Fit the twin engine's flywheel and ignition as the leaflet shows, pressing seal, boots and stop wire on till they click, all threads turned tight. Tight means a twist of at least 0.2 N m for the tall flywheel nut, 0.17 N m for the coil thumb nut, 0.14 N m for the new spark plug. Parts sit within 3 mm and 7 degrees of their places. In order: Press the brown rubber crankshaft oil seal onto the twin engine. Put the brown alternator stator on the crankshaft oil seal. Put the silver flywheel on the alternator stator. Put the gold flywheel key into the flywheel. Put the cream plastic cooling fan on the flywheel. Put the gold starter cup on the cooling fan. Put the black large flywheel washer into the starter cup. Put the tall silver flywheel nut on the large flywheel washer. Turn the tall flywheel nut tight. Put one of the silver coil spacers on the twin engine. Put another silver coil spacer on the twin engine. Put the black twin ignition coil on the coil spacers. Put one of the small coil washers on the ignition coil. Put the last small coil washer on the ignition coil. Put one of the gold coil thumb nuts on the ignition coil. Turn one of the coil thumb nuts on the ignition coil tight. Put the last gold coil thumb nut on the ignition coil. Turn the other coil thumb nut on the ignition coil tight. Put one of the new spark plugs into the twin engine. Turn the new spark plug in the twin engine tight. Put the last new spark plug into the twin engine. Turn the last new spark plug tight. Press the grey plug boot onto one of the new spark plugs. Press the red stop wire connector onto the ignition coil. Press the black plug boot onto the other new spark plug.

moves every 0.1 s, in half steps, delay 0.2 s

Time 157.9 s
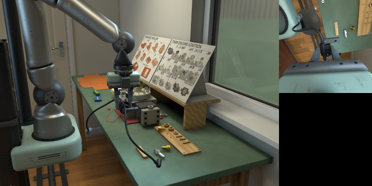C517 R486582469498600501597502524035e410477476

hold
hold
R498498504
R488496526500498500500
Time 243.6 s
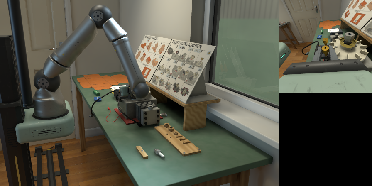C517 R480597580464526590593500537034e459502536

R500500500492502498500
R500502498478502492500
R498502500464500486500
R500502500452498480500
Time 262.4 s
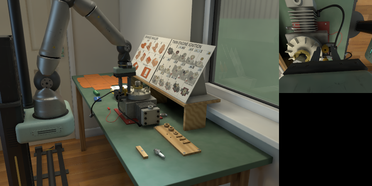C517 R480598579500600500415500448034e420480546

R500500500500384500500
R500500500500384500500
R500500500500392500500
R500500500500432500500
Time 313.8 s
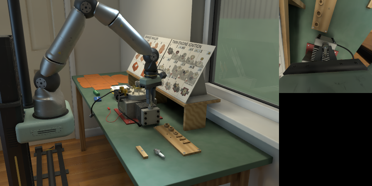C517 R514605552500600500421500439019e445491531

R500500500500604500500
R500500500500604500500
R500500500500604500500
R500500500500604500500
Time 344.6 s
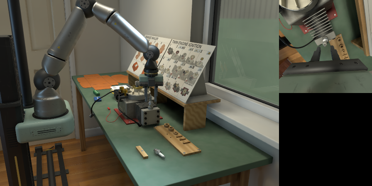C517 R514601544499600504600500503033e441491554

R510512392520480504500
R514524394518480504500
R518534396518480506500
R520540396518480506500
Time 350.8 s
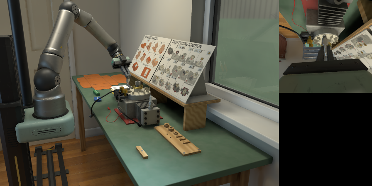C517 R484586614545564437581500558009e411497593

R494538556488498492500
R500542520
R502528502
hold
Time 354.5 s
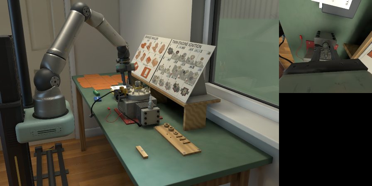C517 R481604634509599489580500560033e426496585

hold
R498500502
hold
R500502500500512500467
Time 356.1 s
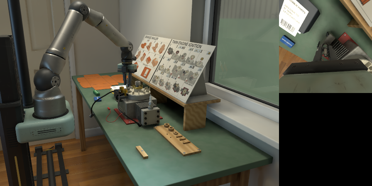C517 R481604635500600500593500464025e425495584

R500498500502388500500e526496474
R500500500500390500500
R502500500500392500500
R500500502500390500500
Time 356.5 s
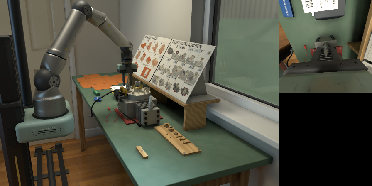C517 R481604635500600500590500545033e429495580

R500500500500390500500
R500500500500390500500
R500500500500392500500
R500500500500392500500
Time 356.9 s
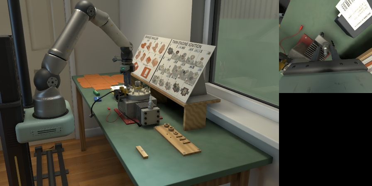C517 R481604635500600500527500596033e434495576

R500500500500390500500
R500500500500390500500e530508476
R500500498498390500500
R500500498498392500500
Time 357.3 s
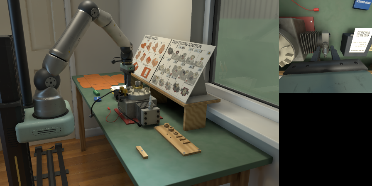C517 R481604635500600500446500584033e439495572

R500500502500392500500
R500502500500390502500
R500500500500390502500
R500500500500392500500
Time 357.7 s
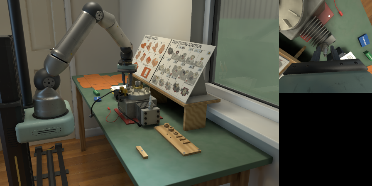C517 R481604635500600500401500517033e445497567

R500500500500392500500
R500500500500390500500
R500500500500390500500e534518474
R500502500500390500500
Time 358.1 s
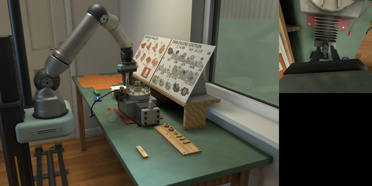C517 R481604635500600500421500438033e451500563

R500502500500390500500
R498500500500392500500
R500500500500392500500
R500500500500390500500
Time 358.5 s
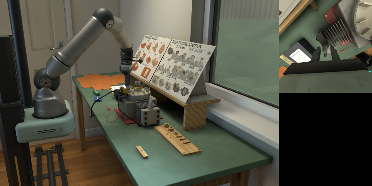C517 R481604635500600500494500400033e458504558

R500500500500390500500
R500500500500392502500e534534478
R500502500500398502500
R502502500500436500500
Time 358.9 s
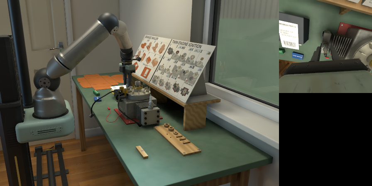C517 R481604635500600500570500429033e464509553

hold
hold
hold
Re492490504
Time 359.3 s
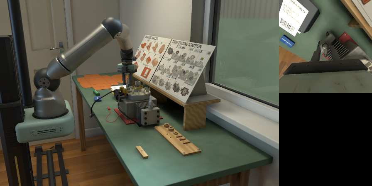C517 R481605635500600500592500460033e469514551

R498500500500500500500e474472514
Re460460524
Re456460528
Re458464528
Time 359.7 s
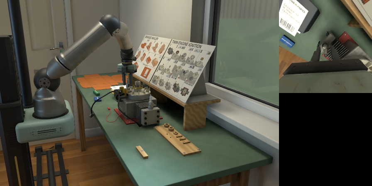C517 R481605635500600500592500460033e466511553

Re458468528
Re466474524
hold
hold
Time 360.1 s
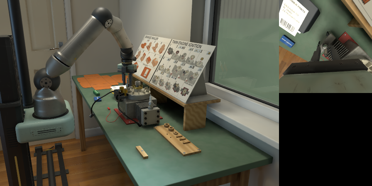C517 R481605635500600500592500460033e457503559

hold
R500500500500546500467e500500498
R500500500500592500500
R500500500500606500500
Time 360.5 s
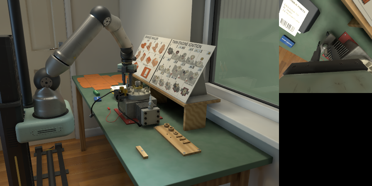C517 R481605635500600500590500456032e455502560

R500500500500608500500
R500500500500608500500e464484526
R500500500500602500500
R500500500500578500500
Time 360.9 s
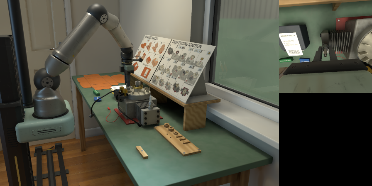C517 R481605635500600500530500405022e451499563

R500500500500550500500
R500500500500538500500
R500500498500536500500
R500500498500534500500
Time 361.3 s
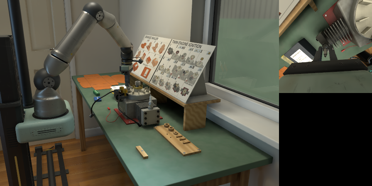C517 R481605635500600500477500403022e445497567

R500500498500540500500
R500500498498566500500
R500500498498592500500
R500500498500606500500
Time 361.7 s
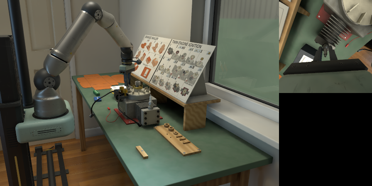C517 R481605635500600500448500415022e444497568

R500500498500608500500
R500500498498608500500
R500500498498608500500
R498500498500608500500
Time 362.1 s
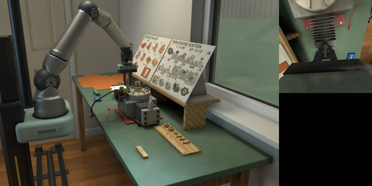C517 R481605635500600501403500478022e439495572

R498500498500608500500
R500500500500608502500
R500500500500608502500
R500500500500608500500
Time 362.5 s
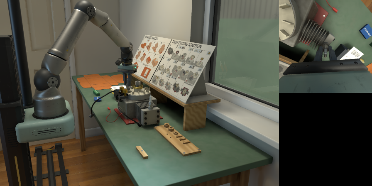C517 R481605635500600500418500557019e434495577

R500500500500606500500
R500500500500606500500
R500500500500608500500
R500500500500608500500
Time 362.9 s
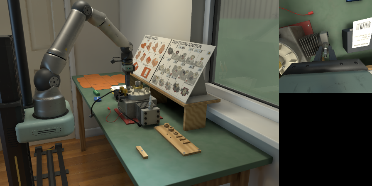C517 R481605635500600500485500599019e429495581

R500500500500608500500
R500500498500608500500
R500500498500608500500
R500500498500608500500
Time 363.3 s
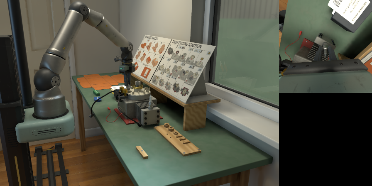C517 R481605635500600500563500578019e424496585

R500500498500608500500e472510528
R498500498500608500500
R498500498498608500500
R498500498498608502500
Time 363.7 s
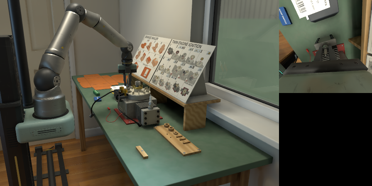C517 R481605635500600500600500507019e419497590

R498500498500600502500
R498500498500562500500
hold
hold
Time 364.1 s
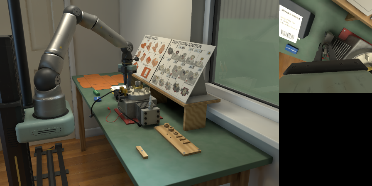C517 R481605635500600500577500436019e414500596

hold
R498500498498452500514
R498500498498404500500
R498500498500388502500
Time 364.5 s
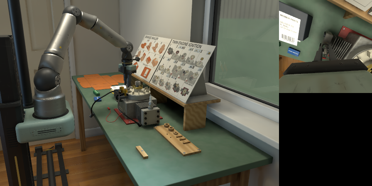C517 R481605635500600500578500437019e413500596

R500500500500388502500
R500500500500388500500
R500500502500388500500
R500500500500388500500
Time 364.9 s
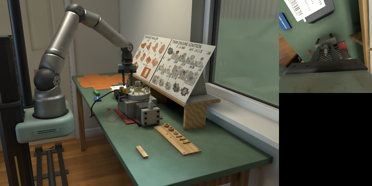C517 R481605635500600500599500515033e418498591

R500500500500388500500
R500498500500388500500
R500500500500390500500
R500500500500390502500
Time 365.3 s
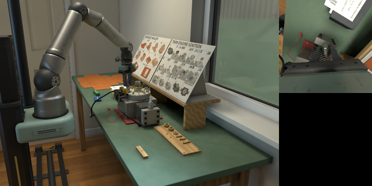C517 R481605635500600500553500585033e423496586

R500500500500388502500
R500500500500388500500
R500500500500388500500
R500500500500390500500
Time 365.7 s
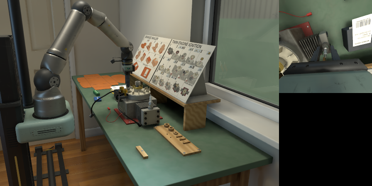C517 R481605635500600500471500596033e429495581

R500500500500390500500
R500500500500388500500
R500500500500388500500
R500500500500390500500
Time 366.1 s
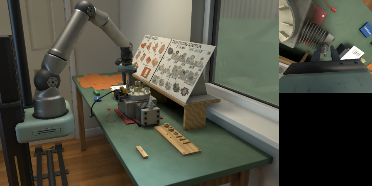C517 R481605635500600500409500541033e434495577

R500500500500390500500
R500502500500388500500
R500500498500388500500
R500500500500390500500
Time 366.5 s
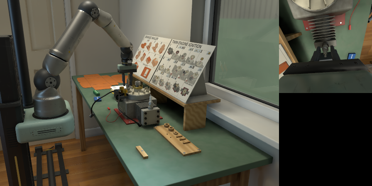C517 R481605635500600500409500459033e439496572

R500500500500390500500e520506486
R500500500500388500500
R500500500500388500500
R500500500500390500500
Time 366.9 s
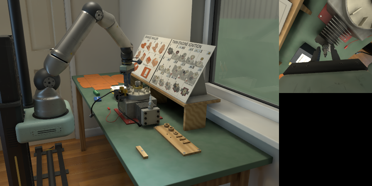C517 R481605635500600500471500404033e444497568

R500500500500390500500
R500500500500388500500
R500500500500396500500
R500502500500436500500
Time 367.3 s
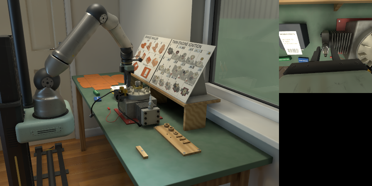C517 R481605635500600500553500415033e450499564

hold
hold
hold
R500500500500544500467
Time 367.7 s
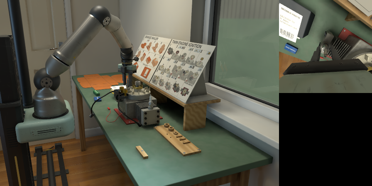C517 R481605635500600500582500442033e454502561

R500500500500588500500
R500498500500604500500
R500498500500604500500
R500498500500604500500
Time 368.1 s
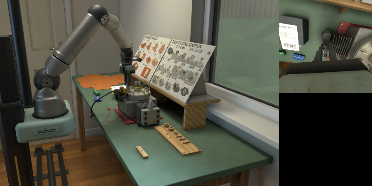C517 R481605635500600500550500413019e452500563

R500498500500606500500
R500498500500606500500
R500498500500604500500
R500498498500604500500
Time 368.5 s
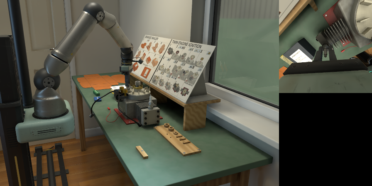C517 R481605635500600500472500404019e446498567

R500498498500604500500
R500498498500604500500
R500498498500604500500
R500498498500604500500
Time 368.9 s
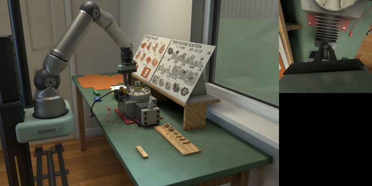C517 R481605635500600500412500453019e441496571

R498498498500604500500
R498498498500604500500
R498498498500604500500
R498498498500604500500
